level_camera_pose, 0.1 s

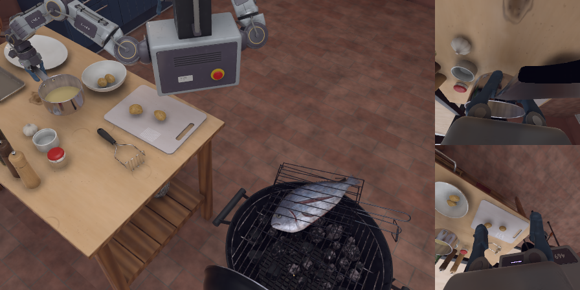R -193 805 1389, 0 100 0, 98 0 21, 72. L -716 982 1198, 18 97 -14, 61 0 79, 17. Base. Camera 1908, 0 76 65, 100 0 0
R452701597500600500598500521072 L321745549518597486561500579017 B500500500

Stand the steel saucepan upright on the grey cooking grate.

L331738542522596483561500580000
